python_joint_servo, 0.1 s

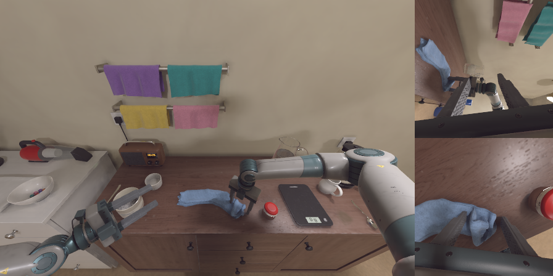R joints 79 37 -106 114 72 -73 118, 511 -160 132, 1 0 -100, -61 -79 -1, 80. L joints 53 84 -103 142 -91 -29 -114, 428 203 345, 66 -75 -5, 22 13 97, 64. Torso joints 752. Base. Head 0 35. Camera 143 1 802, 82 0 -58, 0 -100 0
right.servo_j([1.378, 0.645, -1.846, 1.983, 1.253, -1.277, 2.063])
right.gripper.move(0.080)
left.servo_j([0.924, 1.468, -1.797, 2.473, -1.591, -0.509, -1.996])
left.gripper.move(0.064)
torso.move(0.752)
base.move(0.000, 0.000, 0.000)
head.move(0.000, 0.610)

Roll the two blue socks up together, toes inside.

right.servo_j([1.373, 0.645, -1.848, 1.981, 1.248, -1.274, 2.062])
head.move(-0.002, 0.610)
